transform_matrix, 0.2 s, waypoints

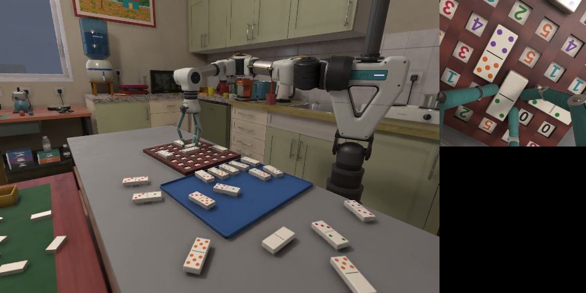R 282 -626 29, 0 0 -100, -23 -97 0, 31, tips 0 -30 200, 14 11 198, -15 10 198. Base. Camera 1035 11 330, -80 -52 -30, -55 84 2
matrix: 0.973 -0.230 -0.002 0.282 -0.230 -0.973 -0.005 -0.626 -0.001 0.005 -1.000 0.029; gripper: 0.031; thumb: 0.000 -0.030 0.200; index: 0.014 0.011 0.198; middle: -0.015 0.010 0.198
base: 0.000 0.000 0.000

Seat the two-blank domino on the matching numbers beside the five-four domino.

matrix: 0.975 -0.221 -0.003 0.282 -0.221 -0.975 -0.004 -0.627 -0.002 0.004 -1.000 0.037; gripper: 0.036; thumb: 0.000 -0.032 0.199; index: 0.017 0.012 0.198; middle: -0.019 0.011 0.198
